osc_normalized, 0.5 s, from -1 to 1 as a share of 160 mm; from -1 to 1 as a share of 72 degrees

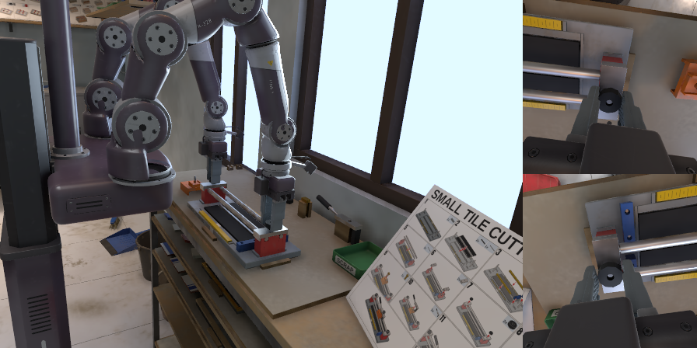R 345 -243 112, 0 0 -100, -3 100 0, 32. L 347 107 111, 0 0 -100, 7 100 0, 27. Base. Camera -117 -946 497, 49 82 -30, 86 -50 6

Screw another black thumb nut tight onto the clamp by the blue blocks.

[-0.002, -0.001, 0.000, 0.001, 0.002, 0.155, 0.22, -0.001, 0.002, -0.004, 0.001, -0.003, 0.160, 0.22, 0.000, 0.000, 0.000]
